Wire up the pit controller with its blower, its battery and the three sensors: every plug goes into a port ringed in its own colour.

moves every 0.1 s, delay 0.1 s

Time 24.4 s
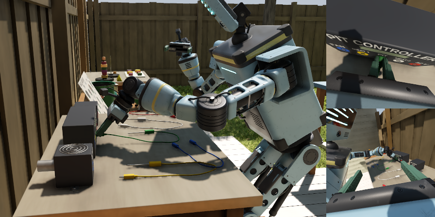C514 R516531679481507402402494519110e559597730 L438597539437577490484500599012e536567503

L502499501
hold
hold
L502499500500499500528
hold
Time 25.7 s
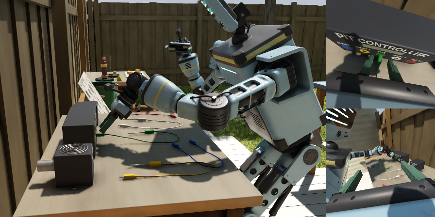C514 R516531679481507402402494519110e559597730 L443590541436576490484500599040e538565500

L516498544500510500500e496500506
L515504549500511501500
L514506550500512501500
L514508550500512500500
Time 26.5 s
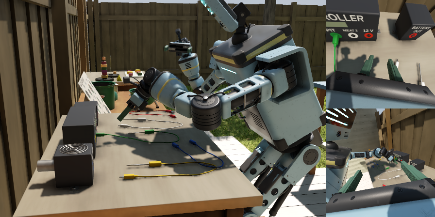C514 R516531679481507402402494519110e559597730 L455592578435575509514500599040e533568510

L509504530501507500500
L506503519501504500500
L503502510500502500500
L501501504500501500500
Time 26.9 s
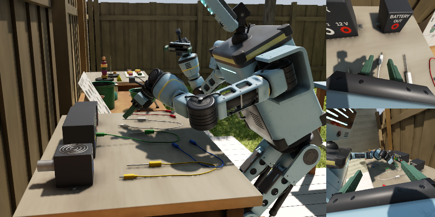C514 R516531679481507402402494519110e559597730 L460594592435575517525500597040e531570517

hold
hold
hold
hold
L497504500500500500484
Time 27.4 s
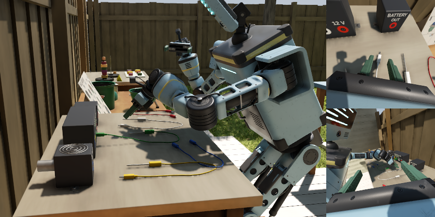C514 R516531679481507402402494519110e559597730 L460594592436575517526500597040e531570517

L494509500500501500500
L490516501
L489521502500501500500e500505504
L492520501
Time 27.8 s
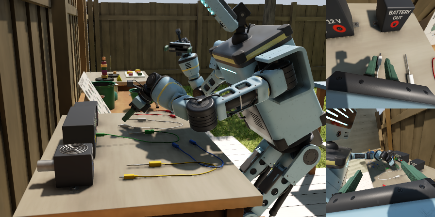C514 R516531679481507402402494519110e559597730 L457599593436575518526500596024e531572518

L497516500
L500511500
L500507500
L500503500
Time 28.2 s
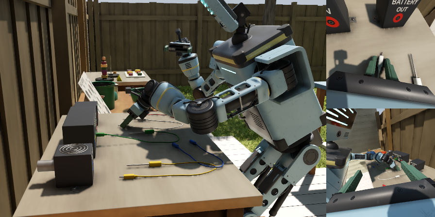C514 R516531679481507402402494519110e559597730 L455605593436575518527500596024e531574519

hold
hold
L500502500500500500476
hold
hold
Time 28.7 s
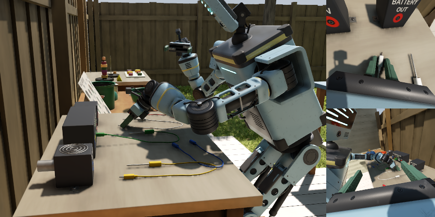C514 R516531679481507402402494519110e559597730 L455605593435574518527500596012e532575518

hold
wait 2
L499497498499500499500
L499490497
L498477496
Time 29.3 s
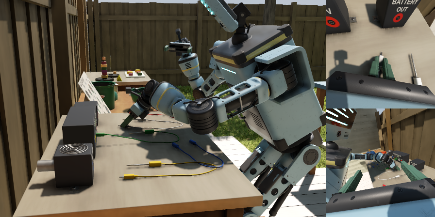C514 R516531679481507402402494519110e559597730 L455604593436575518527500596012e531574518

L498469492500498500500
L495470479500494500500
L492475465500488500500
L489485455500484500500
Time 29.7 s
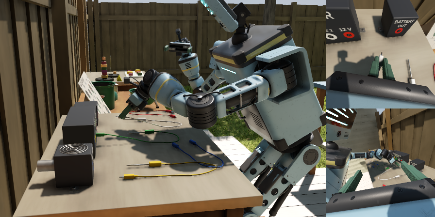C514 R516531679481507402402494519110e559597730 L453591584435575512518500598012e530568515

L488493450500482500500
L488499449500482500500
L489502451500483501500
L489510458500486501500e506499489
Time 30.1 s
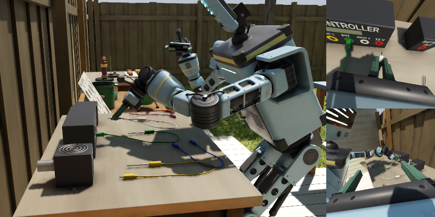C514 R516531679481507402402494519110e559597730 L448590563433574495492500600012e533567508

L489517468500491500500e505502493
L491516481499496500500
L495513491
hold
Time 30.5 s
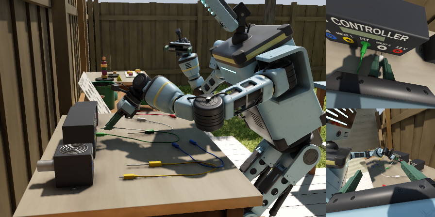C514 R516531679481507402402494519110e559597730 L444596553434574489484500599012e535568506

L499502499
L500500500
hold
hold
hold
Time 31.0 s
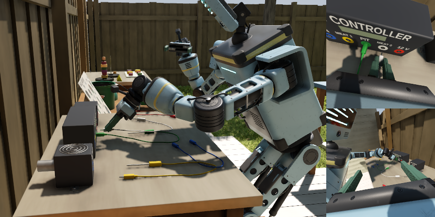C514 R516531679481507402402494519110e559597730 L444597553434574489484500599012e535568506

L497500500
L494500499
L493500499
L494500500
L495500500
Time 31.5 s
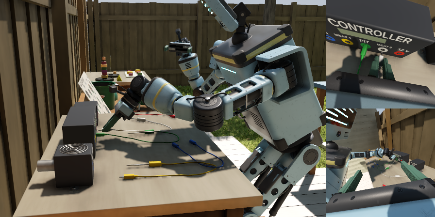C514 R516531679481507402402494519110e559597730 L442597553434574489484500599012e534568508

L494500499
L493499499
L494499499
L495499499
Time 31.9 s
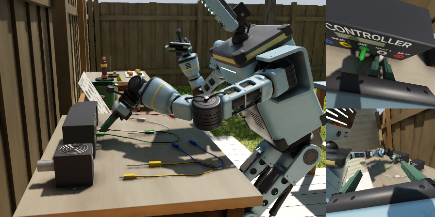C514 R516531679481507402402494519110e559597730 L440597553434575489484500599012e533567509

hold
hold
hold
L495500499
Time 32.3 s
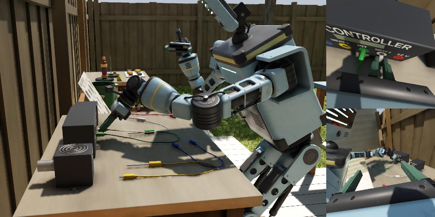C514 R516531679481507402402494519110e559597730 L439597553435575489484500599012e533567509

L492500499
L491500498
L489500498
L488500498
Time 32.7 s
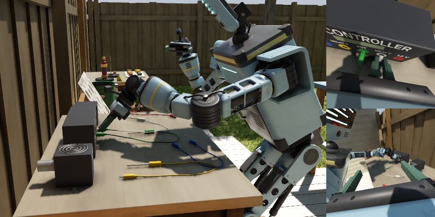C514 R516531679481507402402494519110e559597730 L438597552435575489484500599012e533567510

L489500498
hold
hold
hold
L494500499
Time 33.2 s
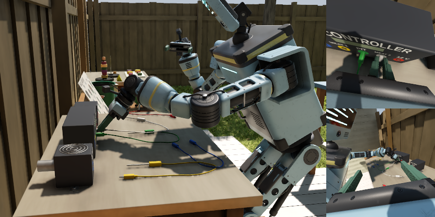C514 R517531679481507402402493519110e559597730 L437597552436576489484501599012e532566511

L498500500
L501500500
L502500501
L502500501
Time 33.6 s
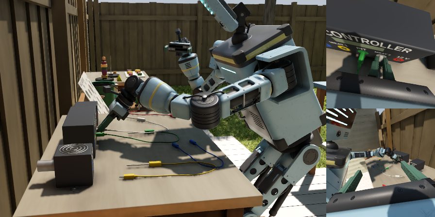C514 R516531679481507402402494519110e559597730 L437597552434575489484500599012e532567510

hold
hold
L502500501500500500528
hold
hold
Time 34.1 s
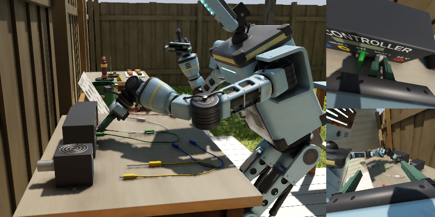C514 R516531679481507402402494519110e559597730 L437597552434574489484500599017e533567510

hold
L500500500
hold
L502497500
L504492501
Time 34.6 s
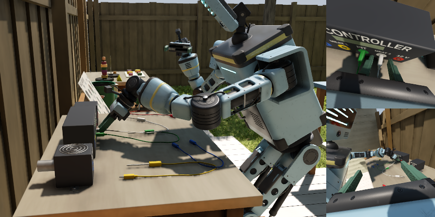C514 R516531679481507402402494519110e559597730 L438597552434574489484500599040e533567509

L510484499
L517476495
L521478481
L523490464
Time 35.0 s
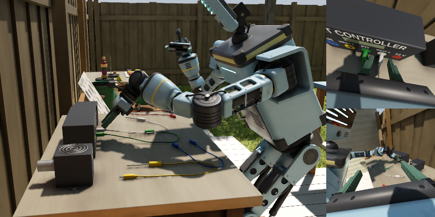C514 R516531679481507402402494519110e559597730 L443589551434574489484500599040e536565503

L523501451501500499500
L523505448
L523504447e536497462
L523505448e538495464
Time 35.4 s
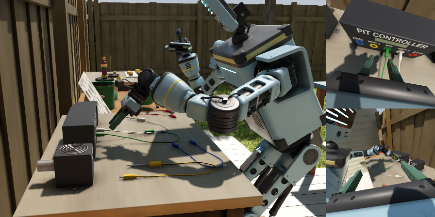C514 R516531679481507402402494519110e559597730 L453589530434574490484500599040e550565487

L522505447500501499500
L522505448
L523504447
L523505448
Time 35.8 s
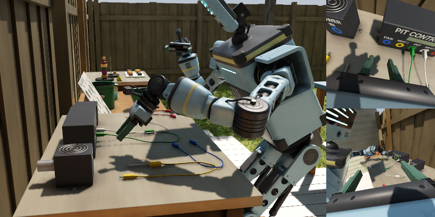C514 R516531679481507402402494519110e559597730 L462590511435575490485500599040e562563476

L523505448
L523505448
L521504450500501500500
L519504455
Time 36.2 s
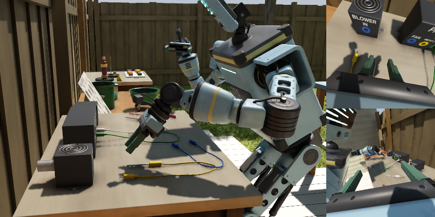C514 R516531679481507402402494519110e559597730 L473593485434575490485500599040e584559467

L515503466e523488493
L510502478
L505501488
L502501495
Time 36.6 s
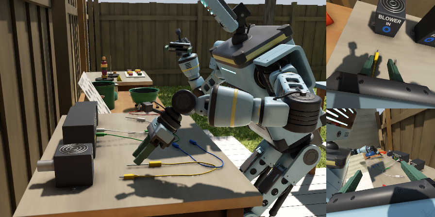C514 R516531679481507402402494519110e559598730 L478594473434575491486500599040e590556465

L500500499
hold
hold
hold
L496504499500500500484
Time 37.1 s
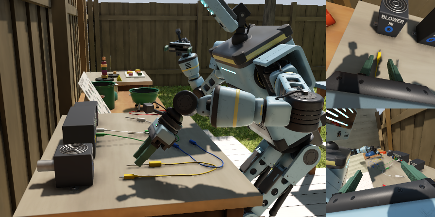C514 R516531679481507402402494519110e559597730 L478594472434575491486500599040e591555465

L492509498
L487516496
L484521495
L489521497
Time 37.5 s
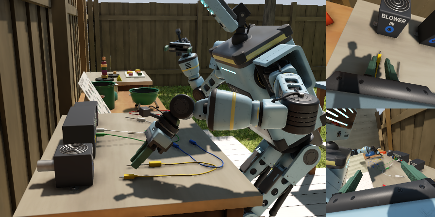C514 R516531679481507402402494519110e559597730 L475597471434575491486500599024e588557465

L496517499
L500512500
L500507500
L500503500
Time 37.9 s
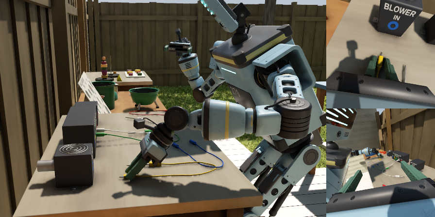C514 R516531679481507402402494519110e559597730 L472605470434575491486500599024e585561467

L500503500500500499500
L500503500500501499476
hold
hold
